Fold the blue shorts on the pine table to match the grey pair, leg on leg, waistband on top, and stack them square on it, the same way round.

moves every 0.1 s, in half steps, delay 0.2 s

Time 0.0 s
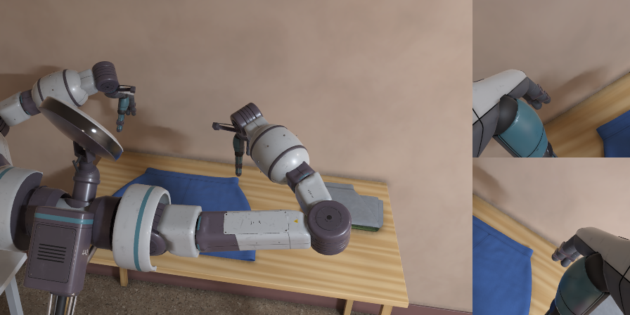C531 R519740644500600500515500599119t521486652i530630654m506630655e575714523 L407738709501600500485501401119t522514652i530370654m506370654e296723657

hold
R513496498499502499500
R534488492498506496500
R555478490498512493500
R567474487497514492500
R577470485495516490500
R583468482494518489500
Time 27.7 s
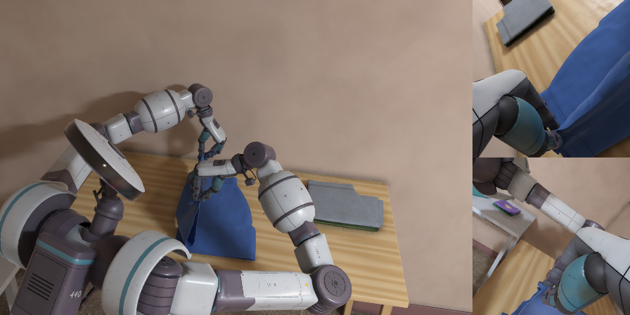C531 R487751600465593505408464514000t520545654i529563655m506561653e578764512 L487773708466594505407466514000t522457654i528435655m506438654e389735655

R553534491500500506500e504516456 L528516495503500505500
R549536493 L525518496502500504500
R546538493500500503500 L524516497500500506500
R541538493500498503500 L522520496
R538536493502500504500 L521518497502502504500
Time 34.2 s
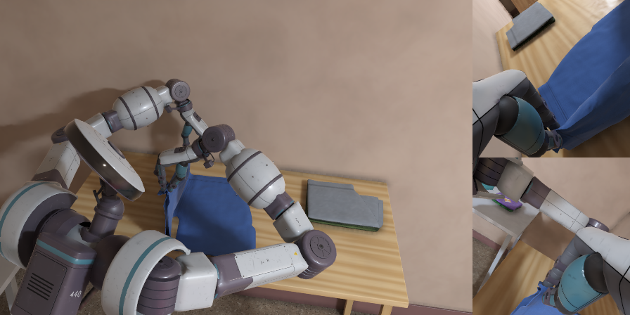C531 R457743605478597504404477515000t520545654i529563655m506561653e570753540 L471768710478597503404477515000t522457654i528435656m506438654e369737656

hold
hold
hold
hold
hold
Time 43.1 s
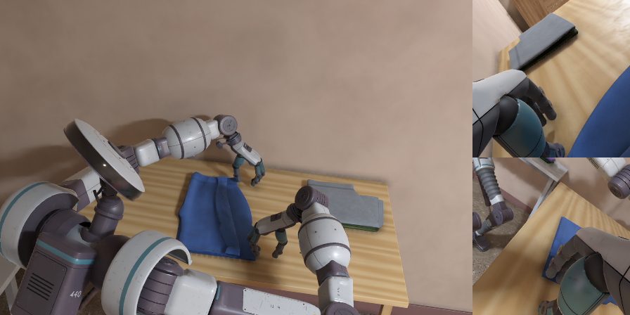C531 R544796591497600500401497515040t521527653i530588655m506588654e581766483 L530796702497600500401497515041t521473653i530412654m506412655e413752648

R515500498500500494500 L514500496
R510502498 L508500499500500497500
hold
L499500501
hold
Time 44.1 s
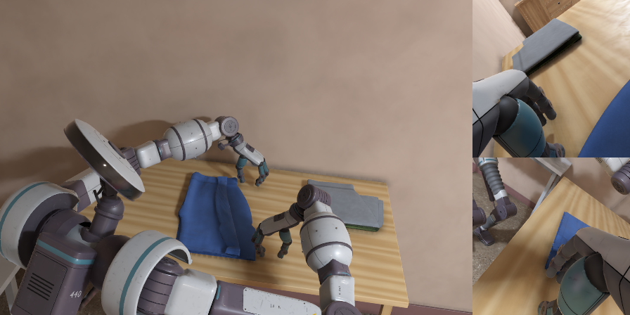C531 R546795591501600500401501515047t521525653i530592655m506592654e582765484 L532795700501600500401501514047t521476653i530408654m506408655e411753649

R480474514498500496500t500488500i500511500m500511500 L484474485498496493500t500512500i500489500m500489500
R477478517498500493500t500490500i500509500m500509500 L483478483498494493500t500510500i500490500m500491500
R473484519498500493500i500506500 L476484482497494492500i500494500
R469488520499500492500e501492533 L473486479497494492500
R462492525499500492500 L469492475497492492500
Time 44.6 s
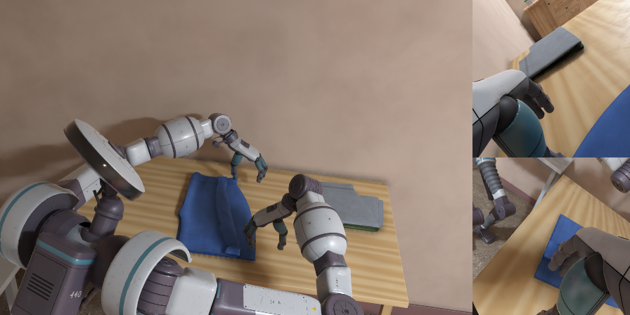C531 R541789594507600499401507515078t521509653i530607655m506607655e582764490 L528789696507600499401507510078t521491653i530392655m506393655e401754651

R461490529498500490500 L467492471495492490500
R454492531498500490500 L463492467495492490500
R451492534498500490500 L460494464495492490500e425516503
R448494534498500490500 L460494464495492490500
R451496534498500490500 L458496463495492490500
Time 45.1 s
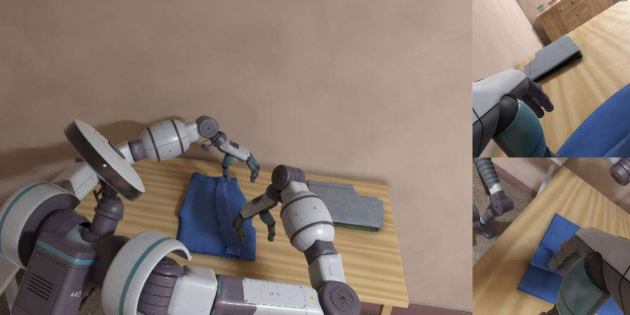C531 R531787601515599498402515515079t521508653i530608655m506608655e580764502 L520786689515599497401515502079t521492653i530392654m506392655e383759653

R451498534499500489500 L460498464496492489500
R452498533499500489500 L461500466496492489500
R454498531499500492500 L463502467495492490500
R455502530498500493500e486494549 L465502467495492493500e440510492
R456510528498500493500 L466506470495494493500e443508492
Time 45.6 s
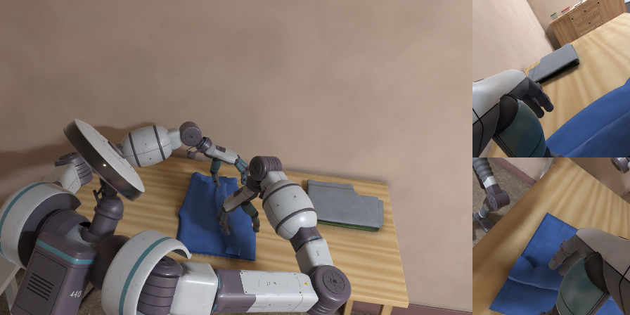C531 R519786609524597496404524515079t521508653i530608655m506608655e577764517 L510786679524597496403524495079t521492653i530392654m506392655e366764651

R458512530501500493500 L466512470498496493500
R463516526500500494500 L470518474497496495500
R473516521500500494500 L478516480497496495500
R485518511 L487518488498496496500
R493518505 L495518493
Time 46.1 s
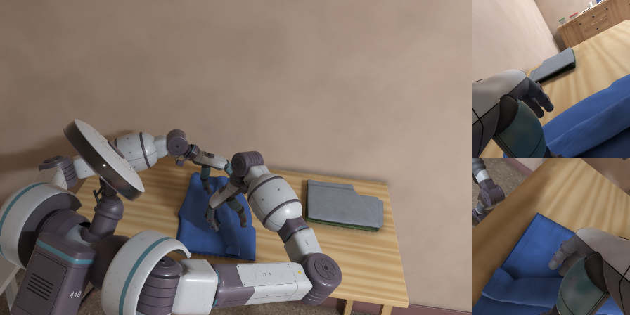C531 R509789616530595495406530515079t521508653i530608655m506608655e573764528 L503789672530595495405529489079t521492653i530392654m506392655e353767649

R497518500 L500520497
R500518500500500500500 L500518500
R500512500 L499512501
hold
L500500500
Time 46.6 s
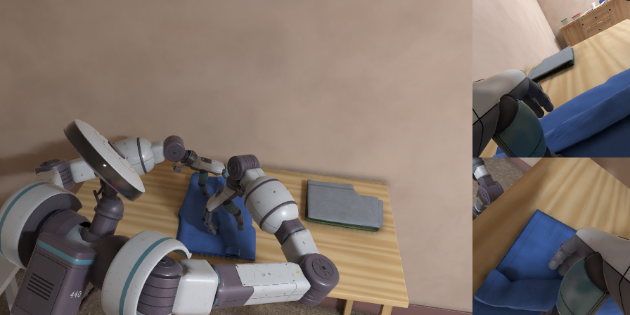C531 R508793616530595495406531515079t521508653i530608655m506608655e572766528 L502793672531595495405530489079t521492653i530392654m506392655e352769648

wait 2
R503504500 L503504500
R506508500 L506508500
R508508499 L508510499
R511506499 L510508501
R514502499 L513504501
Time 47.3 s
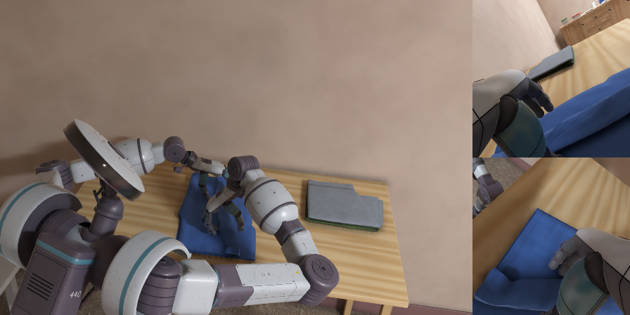C531 R509794616530595495406531515079t521508653i530608655m506608655e572766528 L503794672531595495405530489079t521492653i530392654m506392655e352770648

R516502500 L516502500
R518500500 L518500500
R521500500 L520500502
R524500500 L524500503
R525500498 L526500501
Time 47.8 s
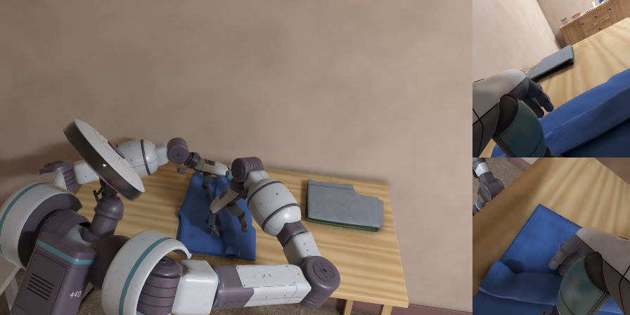C531 R513795616530595495406531515079t521508653i530608655m506608655e573766526 L506795672530595495405530489080t521492653i530392654m506392655e356770648

R525500498 L527500503
R527500500 L527500503e523496504
R527500500 L527500500e523496504
R525500498 L526500501e524498503
R525500498 L526500501e523500501
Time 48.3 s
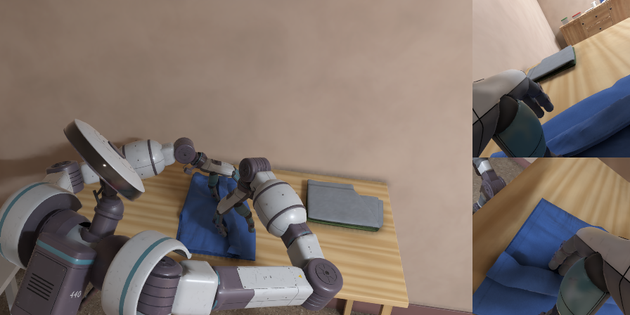C531 R519795616530595495406530515079t521508653i530608655m506608655e574766523 L513795672530595495405530489080t521493653i530392654m506392655e363770649

R525500498 L526498501
R525500498 L526500501
R524498500 L524498503
R524498500 L526498501
R525498498 L526498501
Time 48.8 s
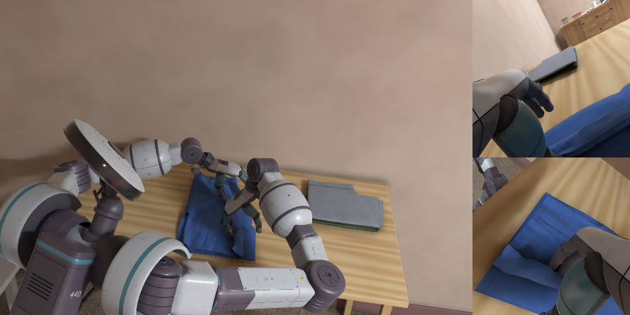C531 R526795616530595495406530515079t521508653i530608655m506608655e575765520 L519795673530595495405530489080t521493653i530392654m506392655e369770650

R527498500e506488490 L526498501
R526498501 L524498500
R516498500 L516498500
R506500500
hold
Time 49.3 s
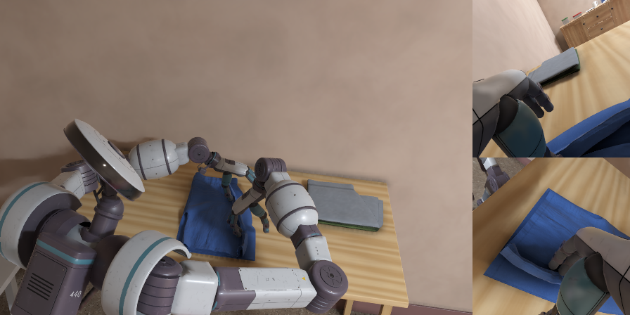C531 R532794616530595495406530515079t521508653i530608655m506608655e577763518 L526794673530595495405530489080t521493653i530392654m506392655e375770650

hold
hold
hold
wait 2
R507494498 L507494501
R514488499 L516488500
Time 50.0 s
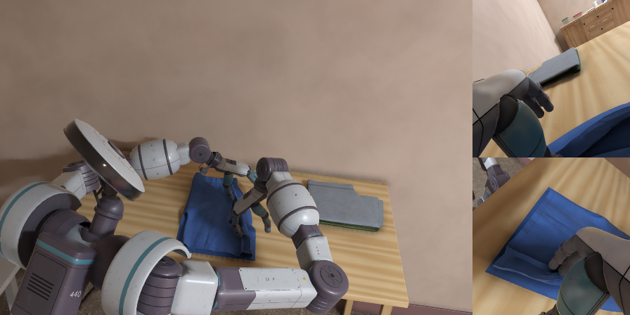C531 R532794616530595495406531515079t521508653i530608655m506608655e577763518 L526794673530595496405530489080t521492653i530392654m506392655e375770650

R520484499 L521484500499500499500
R521486500 L521486500
R521486500 L521486503
R521488500 L521488503
R523492499 L524492500
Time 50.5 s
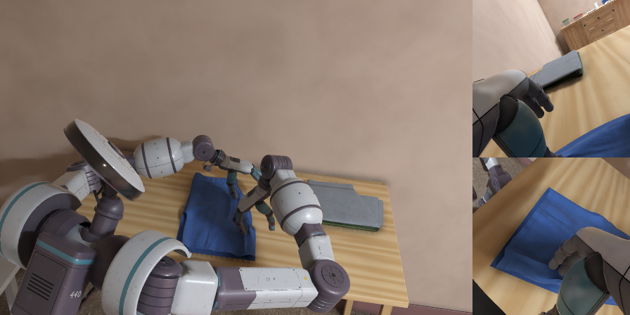C531 R537791616530595495406530515079t521508653i530608655m506608655e577761518 L530791674531595495405530488080t521492653i530392654m506392655e380768650

R525496498 L524496500
R527498500 L524498500
R524500500 L524500503
R524500500 L526502501
R524500500 L524500503
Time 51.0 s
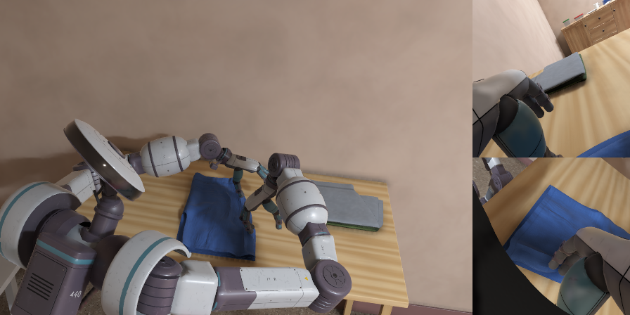C531 R543790616530595495406530515079t521508653i530608655m506608655e578760516 L537789674531595495405530488080t521492653i530392654m506392655e386768650

R525500498 L526500501
R524500500 L526500501e524490500
R524500500 L524500500
R524500500 L524500503
R525502498 L524502500
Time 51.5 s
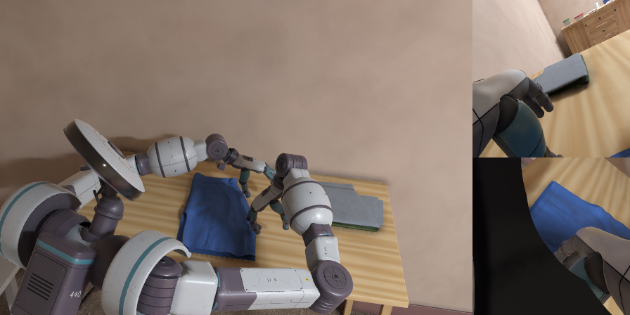C531 R549790616530595495406530515079t521508653i530608655m506608655e579760515 L543789674531595495405530488080t521492653i530392654m506392655e392766650

R525502498 L526502501
R525502498 L526502501
R524502500 L524504500
R524504500 L523504501
R524504500 L523504501
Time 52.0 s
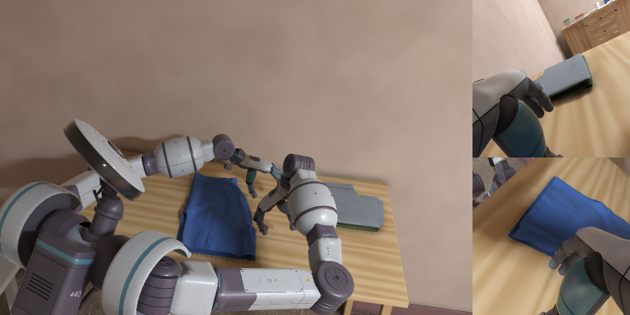C531 R555790616530595495406530515079t521508653i530608655m506608655e579759514 L549790675531595495405530488080t521492653i530392654m506392655e399766649

L516502500
hold
hold
hold
hold
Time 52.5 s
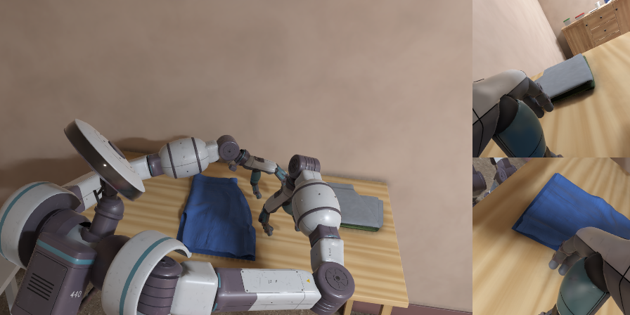C531 R558791616530595495406531515079t521508653i530608655m506608655e579759513 L552790675531595495405530488080t521492653i530392654m506392655e402766648

R501494501501506501500t500505500i500497500m500496500 L493496496500496503500t500495500i500504500m500504500
R501490501503510503500i500495500m500495500 L483490493500492503500i500502500m500501500
R499484501503514503500t500502500i500499500m500499500e505490488 L474482490500490503500t500486500i500508500m500504499
R496484502503516503500t501507500i500497500m500499500 L470482489499488501500t500498500i500502500m500502500
R496482504503520503500t500501500i500499500m500499500 L468480488497488503500t500494500i500505500m500503500
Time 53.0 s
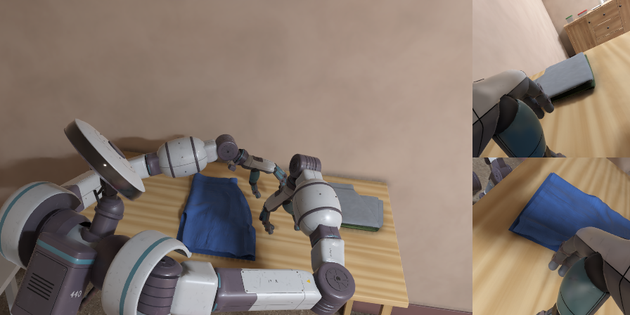C531 R558789616529596495407529521072t521512653i530605655m506604655e580759512 L549789674530595496406529484071t521486653i530395655m506395654e399765649

R495484506504520504500t500503500i500497500 L464484487499486504500t500505500i500499500m500501500
R493484507504522504500t500498500i500499500 L462482485499486504500
R491484508504522504500 L458484484499484504500t500504500e459486510
R489486509507524504500 L454486483498484506500e459484510
R489488509507526504500 L451490483498484506500
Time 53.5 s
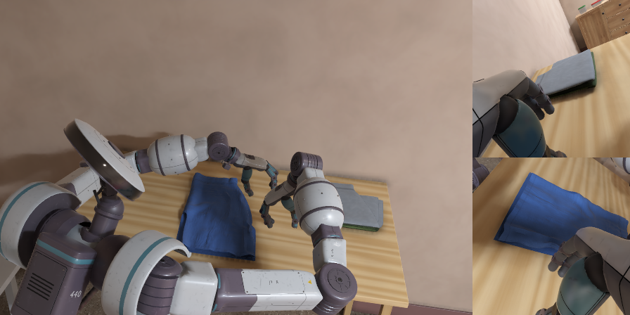C531 R556785618525597493411526538069t521514653i530603655m506604655e580758510 L540784670528596499408526472069t521487653i530397655m506397654e389763651

R488494511506528505500 L448494481499480507500
R485496514506528505500 L446496479499478507500
R480500517506530505500 L440500477498476509500
R477500520507530507500 L436500476495474509500
R472500523507530507500 L432500474496472510500
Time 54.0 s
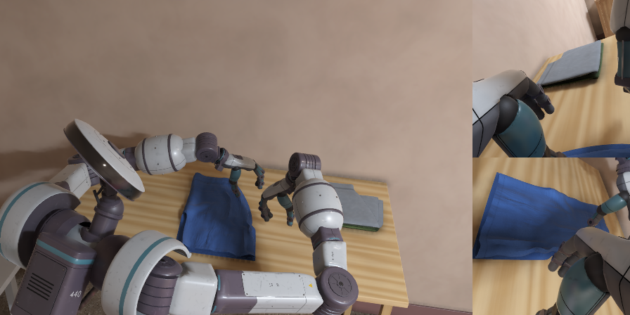C531 R553783621519598492423520560069t521513653i530603655m506603655e581759508 L526783665523597502413521456070t521487653i530397655m506397654e378762652

R469498526509532505500 L430500473498472509500e460490502
R464498529509532505500 L430500473498472509500
R464500529507532507500e499504504 L430500473496472510500
R462500531507530507500 L433500473496472510500
R465502530507532507500 L436500476498472511500
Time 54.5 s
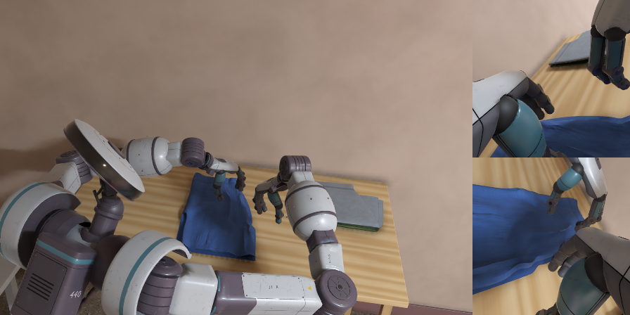C531 R544783628512599494441512580069t521513653i530603655m506603655e580761508 L508783658516599503426514435070t521487653i530397655m506397654e368761652

R464500529509530505500 L443500479498472511500
R466500526507530504500 L449500482496474510500
R468502525506526505500 L456504483498476509500e493490502
R472506523506524505500 L462504485498480509500
R473510521504522504500 L468508488498482509500
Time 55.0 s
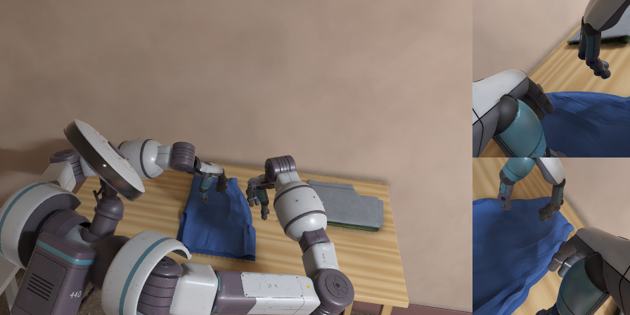C531 R535783635506600497464505593069t521513653i530603655m506603655e579763512 L494783653508600504442508419070t521487653i530397655m506397654e363760652

R474514520506520502500 L472514489498484506500
R477516520506518502500 L475518489498486506500
R478518518503516503500 L477518490499488504500
R480520517503514503500 L481516494499488504500
R481520515503514503500 L484518494499488504500
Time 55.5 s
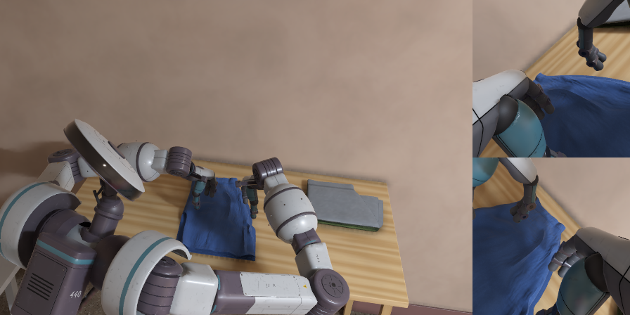C531 R528786640502600500481500598069t521513653i530603655m506603655e576767515 L487787650504600503454504411070t521487653i530397655m506397654e363760652

R484518512503512503500 L488516495499490504500
R485514511503510503500 L490514496499492504500
R492510506503506500500 L494508498500494503500
R496504502
hold
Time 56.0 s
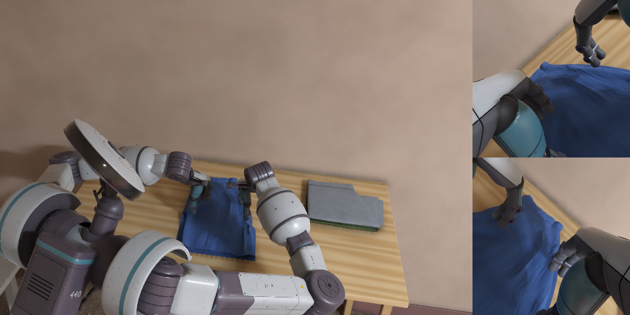C531 R524790643500600502490498600069t521513653i530603655m506603655e575771517 L483790649500600502461502408070t521487653i530397655m506397654e363762652

hold
R500510500 L500508500
R500520500 L500516500
R500524500e501504493 L500520500
R500520500 L500518500500502500500
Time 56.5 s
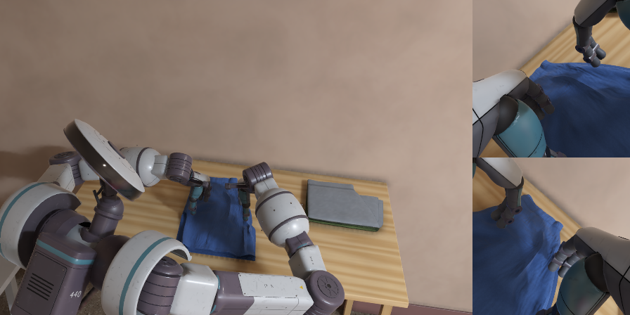C531 R524792643501600502491498600069t521513653i530603655m506603655e574772517 L483792648500600502462502408070t521487653i530397655m506397654e363763651

R500516500499502501500 L500514500
R499516499 L499514501e496500499
R500514500500500500500 L499512501
R501514499 L497512500
R500510500 L496510499
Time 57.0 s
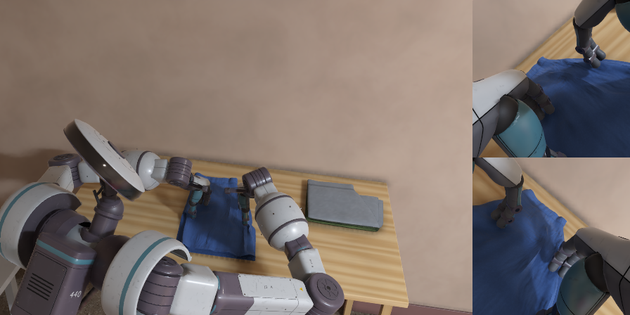C531 R524797643500600502491498600069t521513653i530603655m506603655e574773516 L483796649500600502461502408070t521487653i530397655m506397654e362764651

R500508500 L494510500
R499506501 L490508502
R500506500 L487506502
L487502502
L490502502
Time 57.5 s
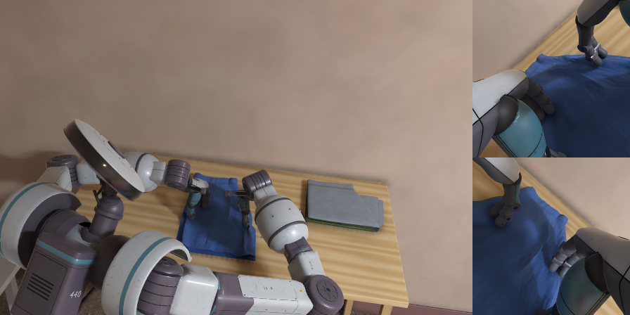C531 R524799643500600502491498600069t521513653i530603655m506603655e574774515 L481798649500600502461502408070t521487653i530397655m506397654e360765650

R500500500 L490500502
L487500502
L487500502
L487502502
L492500501
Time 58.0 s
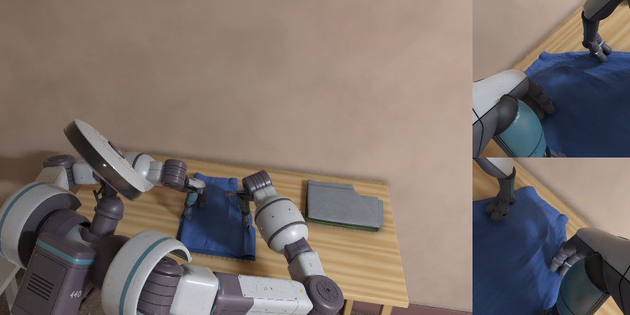C531 R524799643500600502491498600069t521513653i530603655m506603655e574774515 L479798649500600502461502408070t521487653i530397655m506397654e356765650

hold
L500500500
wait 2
R500502500 L500502500
R500506500 L500504500
R500508500 L500506500
